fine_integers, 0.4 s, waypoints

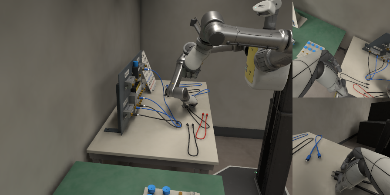R 469 -159 13, 22 -52 -83, -92 -39 0, 7, tips 18 35 118, 18 71 123, 7 47 80, -11 44 71. L 456 505 463, -12 -74 -66, -59 -48 64, 12, tips 16 -30 122, 18 -71 123, 6 -47 80, -11 -43 71. Base. Camera 472 1555 759, 16 -91 -37, -99 -17 0
46856,-15888,1340,22769,-15042,7018,727,1757,3549,11808,1809,7088,12317,698,4703,8006,-1079,4364,7131,45576,50547,46292,21656,-7815,1960,1207,1640,-3050,12193,1790,-7062,12347,636,-4691,8010,-1081,-4331,7091,0,0,0

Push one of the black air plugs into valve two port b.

46886,-16076,140,22787,-15011,6935,587,1681,3476,12273,1811,6590,12424,694,4726,7940,-1078,4363,7140,45719,50431,46285,21673,-7814,1934,1246,1616,-3026,12234,1773,-7012,12338,623,-4704,7984,-1081,-4331,7082,-5,0,1
